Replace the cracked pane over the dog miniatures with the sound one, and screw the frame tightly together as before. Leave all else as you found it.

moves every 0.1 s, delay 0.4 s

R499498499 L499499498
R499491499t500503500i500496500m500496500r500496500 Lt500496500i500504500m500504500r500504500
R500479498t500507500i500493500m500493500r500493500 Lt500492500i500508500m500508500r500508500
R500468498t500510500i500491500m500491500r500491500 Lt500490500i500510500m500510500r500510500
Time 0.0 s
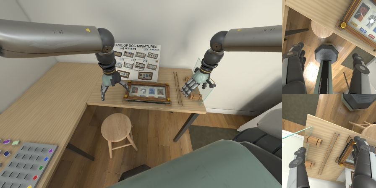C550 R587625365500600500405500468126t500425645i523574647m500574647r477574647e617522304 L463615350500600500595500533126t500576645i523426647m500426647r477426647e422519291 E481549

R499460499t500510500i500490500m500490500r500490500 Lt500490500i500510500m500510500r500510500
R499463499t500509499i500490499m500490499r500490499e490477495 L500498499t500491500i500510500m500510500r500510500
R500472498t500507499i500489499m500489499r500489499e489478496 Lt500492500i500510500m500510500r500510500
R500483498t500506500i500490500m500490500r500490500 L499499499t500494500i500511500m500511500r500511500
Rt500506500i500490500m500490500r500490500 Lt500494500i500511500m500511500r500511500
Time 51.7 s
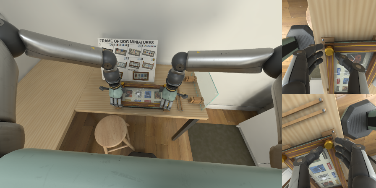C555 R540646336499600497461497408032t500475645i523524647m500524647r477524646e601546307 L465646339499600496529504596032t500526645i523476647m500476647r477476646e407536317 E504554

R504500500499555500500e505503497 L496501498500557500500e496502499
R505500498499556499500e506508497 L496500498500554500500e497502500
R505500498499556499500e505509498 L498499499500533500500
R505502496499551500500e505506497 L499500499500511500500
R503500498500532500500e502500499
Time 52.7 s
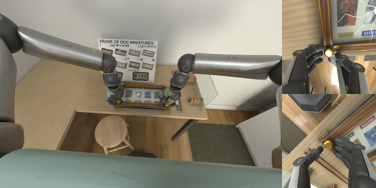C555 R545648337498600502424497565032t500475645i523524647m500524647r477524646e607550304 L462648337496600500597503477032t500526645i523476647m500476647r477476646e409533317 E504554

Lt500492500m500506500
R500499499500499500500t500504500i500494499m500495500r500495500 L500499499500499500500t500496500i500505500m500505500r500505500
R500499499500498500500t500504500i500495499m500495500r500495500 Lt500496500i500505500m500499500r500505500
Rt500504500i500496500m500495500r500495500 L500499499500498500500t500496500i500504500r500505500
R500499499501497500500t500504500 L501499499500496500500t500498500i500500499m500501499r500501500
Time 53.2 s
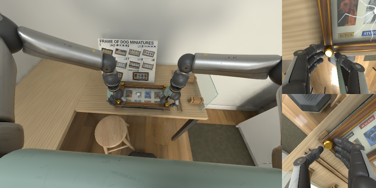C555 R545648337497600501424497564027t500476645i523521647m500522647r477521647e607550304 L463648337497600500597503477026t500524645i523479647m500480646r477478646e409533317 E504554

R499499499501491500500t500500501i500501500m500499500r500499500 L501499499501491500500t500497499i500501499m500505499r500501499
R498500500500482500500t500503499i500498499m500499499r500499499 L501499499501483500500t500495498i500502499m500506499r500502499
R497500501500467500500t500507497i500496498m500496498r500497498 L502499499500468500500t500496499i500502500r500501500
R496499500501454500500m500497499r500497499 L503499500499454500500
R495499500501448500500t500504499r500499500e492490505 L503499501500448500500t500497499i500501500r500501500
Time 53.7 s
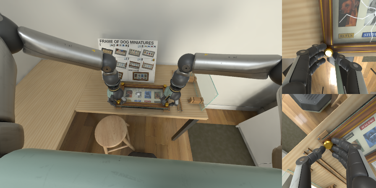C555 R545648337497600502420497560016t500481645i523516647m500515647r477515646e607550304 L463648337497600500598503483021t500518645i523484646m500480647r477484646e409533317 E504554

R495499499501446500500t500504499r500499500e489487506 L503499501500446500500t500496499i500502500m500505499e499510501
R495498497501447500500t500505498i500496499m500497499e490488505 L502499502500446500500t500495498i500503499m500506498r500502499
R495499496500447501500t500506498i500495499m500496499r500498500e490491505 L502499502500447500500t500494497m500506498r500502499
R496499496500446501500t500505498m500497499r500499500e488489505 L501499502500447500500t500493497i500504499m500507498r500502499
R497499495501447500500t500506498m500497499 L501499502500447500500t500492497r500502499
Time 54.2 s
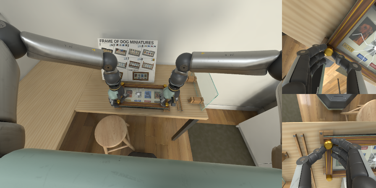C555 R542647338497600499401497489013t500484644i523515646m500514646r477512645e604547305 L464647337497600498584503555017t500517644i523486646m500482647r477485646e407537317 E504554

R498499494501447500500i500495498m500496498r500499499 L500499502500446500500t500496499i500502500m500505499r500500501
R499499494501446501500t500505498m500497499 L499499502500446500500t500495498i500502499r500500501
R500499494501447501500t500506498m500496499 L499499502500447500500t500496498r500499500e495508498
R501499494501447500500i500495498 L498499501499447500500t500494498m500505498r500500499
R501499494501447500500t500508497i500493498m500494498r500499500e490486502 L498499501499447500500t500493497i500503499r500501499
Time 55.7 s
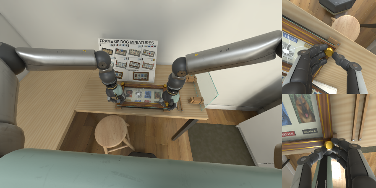C555 R543647333503600500600497501010t500486644i523514646m500514646r477509644e595531308 L462648341503600502412503453015t500516644i523487646m500484646r477489645e398550313 E504554

R501499503501450501500t500502499i500495498m500497499r500501500 L502498496500451499500e502505503
R500498502501469501500t500501499i500496498r500502500 L502498498501469499500i500504498m500507498
R499497500t500501500i500496499m500498500 L502496499501489500500
R498494499500498500500m500498499 L502493500
R498490499t500505498i500495498m500496498r500499500 L502490500e504489501
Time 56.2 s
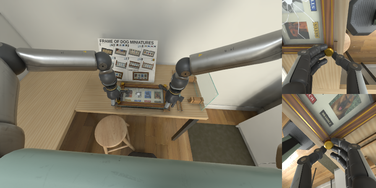C555 R546648334502600502552497585011t500485644i523514646m500514646r477510645e597530306 L461648339500600503492503400015t500516644i523487646m500483646r477490645e398551313 E504554

R499487498t500504498i500496498m500497498r500499500 L500487499t500496499i500504499m500506498r500499500e503482501
R500486498t500503499i500497499m500499500r500501500 L500485498e501485500
R500490499r500501500 L500490499
Rt500504499i500496499m500498500 Lt500495499
Rr500499500 L500499500
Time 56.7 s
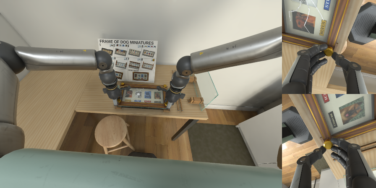C555 R545645334501600503535497594011t500483644i523513646m500513646r477511645e596526305 L461645339499600504511504401015t500515644i523487646m500483647r477490645e398549313 E504554

Ri500495498m500497499
R503499498500501500500 L499499500
R513499496500507500500t500503499m500498499 L494498504500502500500
R525499495500514500500i500496499 L487498510500504500500
R537499494500520500500r500501500 L480499516500506500500
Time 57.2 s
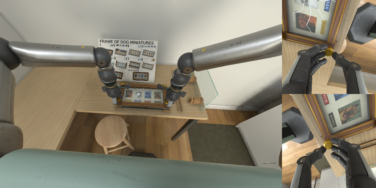C555 R545642334501600503535497594012t500484644i523514646m500513646r477511645e597524304 L461642339499600504511504401015t500516645i523487646m500484646r477489645e398545313 E504554

R543499493500523500500m500499500e538511478 L476500519500506500500
R546499492500525500500t500502500e541517474 L476503519500507500500
R547500492500525499500e542522471 L478507517500507500500
R544501493500525499500e535523473 L486515510m500505499r500500501
R538505494500523499500i500497499r500500501e527523477 L494523503
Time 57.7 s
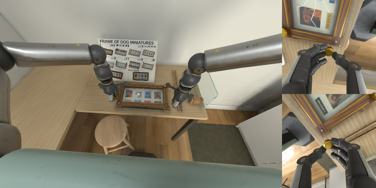C555 R558641332501600502556497582012t500483644i523514646m500513646r477511645e605525300 L454642345500600503504503400015t500516645i523487646m500484646r477489645e395545311 E504554

R524518496500514500500t500502499i500498499 L498524500
R511529497r500501501 L499521499501500500500i500503499
R503528499m500499500 L500515499t500496498
R500523499i500498500m500501500 L500511499t500496499r500499500
R499516499t500501500 L500508499t500497499i500502499m500504499e504503503
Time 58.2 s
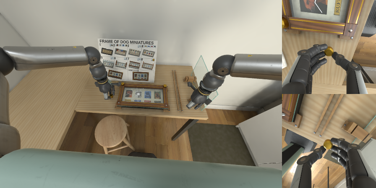C555 R580644329502600502587497550012t500483645i523513646m500513646r477512646e626536285 L446650351500600503497503400015t500516645i523487646m500483647r477488646e392548310 E504554

R499512498 L499507499e504501503
Ri500498499m500499500 L500503499
R500502499 Lt500496499m500505499
Lt500494498i500504499m500506498r500501499
Lt500493498i500505499m500507498r500502500
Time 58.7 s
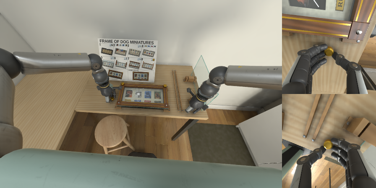C555 R582657329502600501587498549013t500483645i523514647m500514646r477512646e626544286 L446657351500600503496503400016t500517645i523487646m500483647r477488646e393552311 E504554

Ri500499500 Lt500494498i500504499m500505498r500501500
Rm500499500 Lt500498499i500501499m500502499
Rt500499500i500501500m500501500 Lt500501500i500499500m500499500r500499500
Rr500501500 Li500499500r500498500
Rt500498500i500501500m500502500r500502500 L500502499t500501500i500499500m500499500r500497500
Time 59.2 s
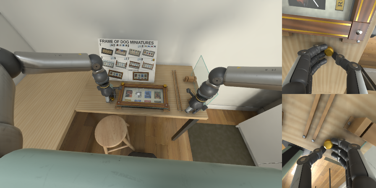C555 R582657329502600501587498549013t500483645i523514647m500514647r477512646e626544286 L446658351500600503496503400015t500516644i523487646m500484647r477489645e394552311 E504554

Rt500498500i500502500m500502500r500502500 Lt500502500i500499500m500499500r500497500
R500500499t500495500i500504500m500505500r500504500 L500500499t500504500i500496499m500496500r500496500
R500492499t500491501i500509500m500510500r500510500 L500491499t500509501i500492500m500492500r500492501
R500481499t500488501i500511500m500513500r500511500 L499480498t500512501i500490500m500491500r500491501
R500471499t500493500i500507500m500507500 L499469498t500507501i500493501m500496500
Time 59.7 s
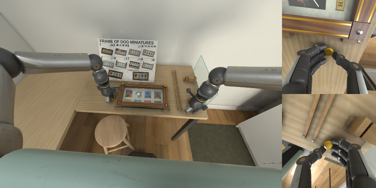C555 R582657329502600501587498549014t500482644i523515647m500514646r477513646e626544286 L446658352500600503496503400017t500517644i523485646m500482647r477487646e394552311 E504554

R499467499t500498500i500502500m500502500r500504500 L500465499500501500500t500503501i500497501
R497470503500504500500 L502470502500504500500r500498500
R495478506500509499500e494487505 L503479504500510500500t500499500m500501500
R494486508499518499500e493491508 L503488505500520501500r500499500
R494493507499528500500e491498510 L502494504500530501500
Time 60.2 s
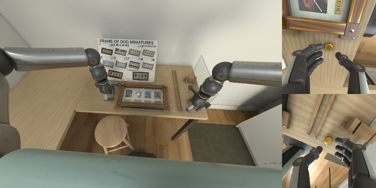C555 R582648329502600502587497549035t500473645i523525647m500526646r477524646e627541284 L446648351500600504496504400035t500527645i523476646m500474647r477477646e392548309 E504554

R492496508499537500500 L503497504500540500500e506492503
R490497510500544500500 L504497505500547500500e508491504
R488498513500549500500 L504498507500552500500e511493506
R487499516499553500500 L506499508500556500500e513492507
R486500517499555499500 L506499509500557500500e516490508
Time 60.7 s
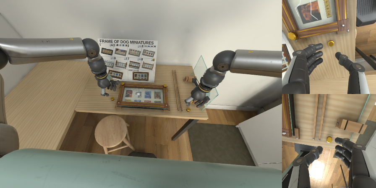C555 R579640333503600500600497508034t500473645i523525647m500525646r477525646e625536286 L448640354501600503452503413034t500526645i523475647m500475647r477476646e393541310 E504554

R486500516500555499500 L506500509500556500500e516492508
R486499516500555500500e484504515 L506499509500557500500e517492508
R486499516500554500500e483501515 L506499508500557500500e519490508
R486499516500554500500e484505514 L507499508501557500500e521490508
R486500516499555500500e484504513 L507499509501557500500e523490508
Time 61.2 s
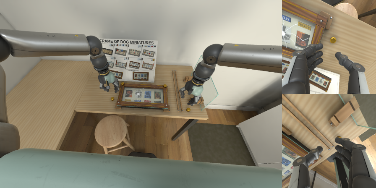C555 R572639341502600498569497427034t500473645i523525647m500525646r477525646e619539293 L451639358503600501401503487034t500526645i523475647m500475647r477476646e398537312 E504554

R487500515499554500500e484502512 L506499508500555500500
R486499516500553499500e485505511 L506499508500555500500e519498507
R486499515500553499500e485505511 L506499508500556500500e515505507
R486499516500554500500e484503511 L506499509500556500500e516506507
R486499516500555500500e483504511 L506500508500557500500e516504506
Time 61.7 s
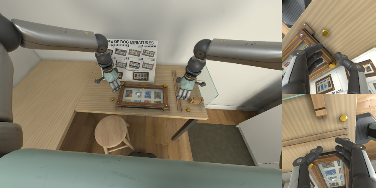C555 R565639350499600497472497404034t500473645i523525647m500525646r477525646e611540300 L454639363502600497441503581034t500526645i523475647m500475647r477476646e408532316 E504554

R487500515499555500500e482503511 L507500508500557500500e515504505
R486499516499555500500e482505510 L507499508501557500500e515502505
R486499516500555500500e481503510 L506499508501557500500e513502504
R486500515500555500500e480504510 L506499509500557500500e512506504
R486499516500554499500e478505510 L506499508500556500500e513504504
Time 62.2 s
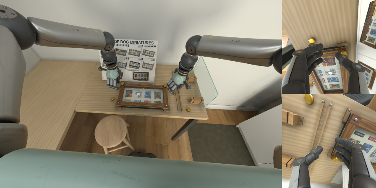C555 R557639359497600499403497474034t500473645i523525647m500525646r477525646e603542305 L458640368499600496543504590034t500526645i523475647m500475647r477476646e416532319 E504554

R486499516499554499500e476506510 L507500508500556500500e511505504
R486499515499553500500e475504510 L506499508500556500500e509505503
R487500513500548500500e477503508 L505500507500552500500e510501502
R489499512500543499500e479507508 L505499506500546500500
R494500507500537499500e486509506 L504499504501539500500
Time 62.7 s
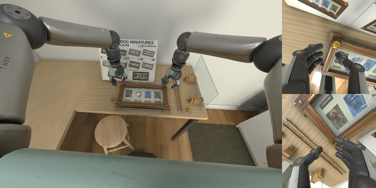C555 R549639369498600502429497570034t500473645i523525647m500525646r477525646e593543310 L461639374496600499600504505034t500526645i523475647m500475647r477476646e423532321 E504554

R498502502500529500500e493508503 L502500501501531499500
R500502499500521500500 L500502499500522500500
R499501499500513500500e496498502 L500501499500514500500
R499501498501506500500 L500501498500508500500
hold
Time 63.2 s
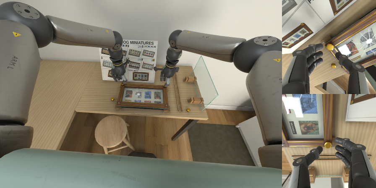C555 R544640375500600502503498600034t500473645i523525647m500525646r477525646e583547314 L464640377497600502568504427034t500526645i523475647m500475647r477476646e428531322 E504554

R501499499500500500500
R501499499
L500499499
hold
R500500499 L500500499
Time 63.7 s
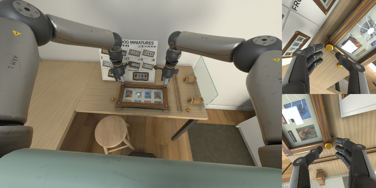C555 R544641375500600503520497598034t500473645i523525647m500525646r477525646e583547314 L464641377498600503552504415034t500526645i523475647m500475647r477476646e428530321 E504554

R500507498 L500507499
R500515498 L500515498500499500500
R500518498 L500518499500499499500
R500517497 L499517499
R500510498 L499510498
hold
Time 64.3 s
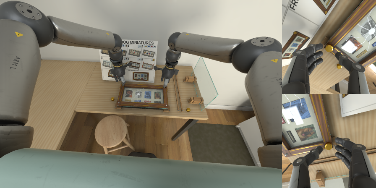C555 R544643375500600503520497598034t500473645i523525647m500525646r477525646e582547314 L464644378498600503553503415034t500526645i523475647m500475647r477476646e428531322 E504554

R501505499
Rt500499501
Ri500499500m500499500r500499500 Lt500500501i500502500m500502500r500501500
R500502499t500503501i500495500m500495500r500496500 L499501499t500497501i500506500m500506500r500505500
R499499499501499499500t500506501i500492500m500492500r500492500 L500499499500499501500t500493501
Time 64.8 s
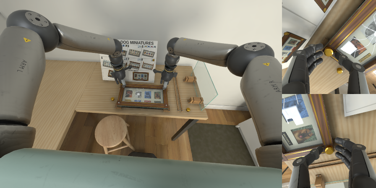C555 R543648375500600503520497598032t500475644i523525647m500525646r477525646e581551315 L464649378499600503554503416032t500525644i523475647m500475647r477476646e428536324 E504554

R498498499t500509501i500495500m500495500r500494500 L500499499t500496500i500506499m500506499r500505500
R499499499501499500500t500504500i500495500m500495500r500496500 L500499499501499500500t500495500i500506500m500501500r500505500
Rt500505500i500496500m500496500r500496500 L499499498501498500500t500495500r500505500
R501499499501499500500t500504499m500498500r500498500 L500499498t500497499i500500499m500502499r500500499
R500499499501498500500t500510496i500495498m500495498r500496498 L500499498500498500500t500492497i500503498m500507498r500503499
R500500499500497500500t500515494i500493497m500492497r500494498 L501499499500497500500t500486494i500507497m500511497r500506498
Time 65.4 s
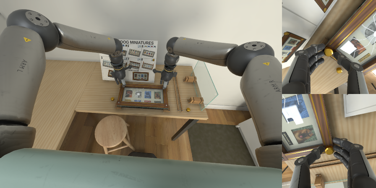C555 R543647375501600502519497598022t500479645i523519647m500519646r477519646e581551315 L464648377499600502554502416024t500522645i523481647m500480647r477480646e429535323 E504554

R501499498500492500500t500509496i500497498m500495498r500497499 L501499499500492500500t500490496i500505499m500508498r500505499
R501499498501484500500m500495498r500497499e498494500 L501498498501484500500m500508498
R501499497501468500500t500508497m500493498r500496499 L502498498501469500500t500490496i500504499m500510497r500502499
R501498496500452500500t500510496i500499500r500496499 L503499498500454500500t500490497
R502499496500446501500t500512495i500498499m500492497r500495498 L503499498499447500500t500490496i500505498
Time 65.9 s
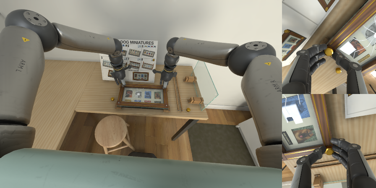C555 R543648375501600503516497599015t500484644i523512645m500516646r477515645e581551315 L464648377499600502558503418017t500516644i523486645m500482647r477486645e428535323 E504554

R503499496501444501500t500514494i500497499m500491497r500494498e498486499 L503499499500445500500
R503499497501444501500e494484500 L503499499500446500500t500488495i500506498m500511497r500502500
R503499498501444501500i500497500m500490497r500493498 L503499499500446500500t500490496i500505498m500510497r500501500
R503499499501444501500 L503499500500446500500t500488495i500506498m500510497r500501500
R503499499501446500500 L503499501500448500500t500487495i500507498m500512496r500501500
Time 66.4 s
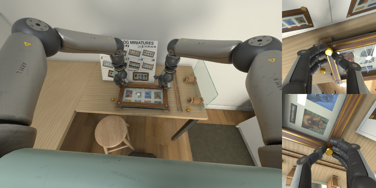C555 R543648373499600502450497587014t500484644i523510644m500516646r477514645e582546314 L465649377498600501596503471016t500515644i523487646m500482647r477489644e427541323 E504554

R502499500501446500500 L502499501499449500500t500491497i500505499m500509497r500499501
R502499501500446501500e490501502 L501499501499449500500t500492497i500504498e508509502
R501499501500446501500t500512495i500501500r500494498e493508503 L501499501500448500500t500493497i500504498m500508497r500498500e505503501
R500499501501446501500e493509503 L501499501500448500500t500492497r500499500e505502501
R499499502501447500500e492508503 L500499501500449500500
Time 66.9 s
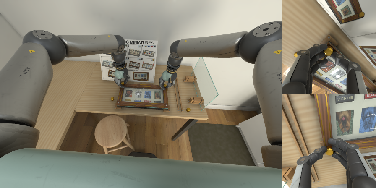C555 R546647372497600500401497490013t500485643i523507644m500516646r477514645e579536314 L467648377498600498568503574015t500515644i523487646m500482647r477491644e427550324 E504554

R498499502501446500500e489508503 L499499501500448500500t500489496i500504499m500508498r500501500e504503501
R498499502501445501500e491510503 L499499501500448500500t500488495i500505498m500509497
R497499501500445501500e491512503 L498499500500447500500t500487495m500510497r500502499e501502500
R496499501500444501500e492512503 L498499499500446500500i500506498
R495500501501443501500e491512503 L498499499500446500500e499502500
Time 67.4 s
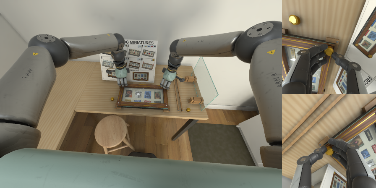C555 R547647374498600497447497415013t500485643i523508644m500516646r477514645e577539314 L467648379500600497486503599016t500516644i523487645m500483647r477489645e427551324 E504554

R495499500501443501500e492511502 L497499498500445499500t500488496i500505499m500509497
R495499499501444500500e491508502 L498499497500446500500e498502499
R494499498501443500500e492504502 L498499497500446500500e499498500
R495500498500444501500e494501501 L498499496500446500500t500490496i500504498m500508497r500499500e499500500
R495499497500443501500t500511496e496504501 L498499496500445499500t500491497m500508498r500499501e496502499
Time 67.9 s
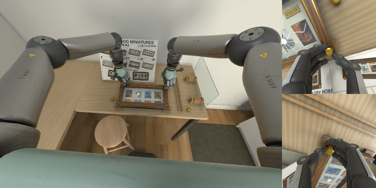C555 R547647376501600497547497412013t500485643i523508644m500516646r477514645e575542315 L466648380502600499408503540015t500516644i523488645m500483647r477491644e425551323 E504554

R495499497501444501500e498500500 L499499495500447499500t500493497i500503499m500508498r500498501e497501501
R496500496501444501500 L500500495500446500500m500508498e501500501
R496499495501444501500t500510496 L501499495500445500500e502501501
R498500495500457500500t500509497i500501501 L501499495500446500500t500494498e503500501
R499500497500479500500m500491497 L502499495500446500500t500493498e503505500
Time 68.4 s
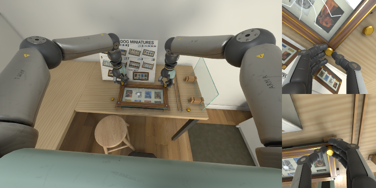C555 R545647377503600500600497499013t500485643i523508644m500516647r477514646e574543315 L464647380502600501419503441016t500516645i523487646m500483647r477491644e421551322 E504554

Rt500508497r500494498 L502499496500458500500e503507500
Ri500501500 L502500498500480500500
R501500498t500507498m500492497r500495498
Rt500506498i500501500
Ri500501500 Lt500494498i500502499m500506498r500499501
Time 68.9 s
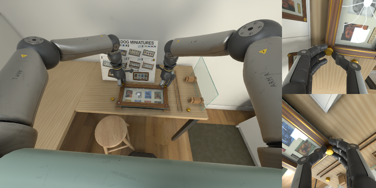C555 R544647376503600503569496572013t500485644i523509644m500516647r477514646e573538315 L463648378500600503509503400016t500516645i523487646m500483647r477489645e420552322 E504554

Rt500503499m500496499r500498499 Lt500497499i500501499m500503499r500499500
R501500498500501500500t500501500i500499500m500500501r500500501 L501499499501501500500t500499500i500500501m500501500r500501500
R501500498500502500500t500499500i500500499m500501500r500501500 L501499499501502500500t500501500i500499500m500499500r500500499
R501500498500502500500i500501500 L501500500500503500500r500499500
R501500499500506500500t500499499i500502500m500501499r500501499 L501500500500506500500t500501500i500499500m500499500r500498500
R502499499500512500500t500499500i500502501r500501500 L501498500500512500500t500501500i500498500m500499500r500498500
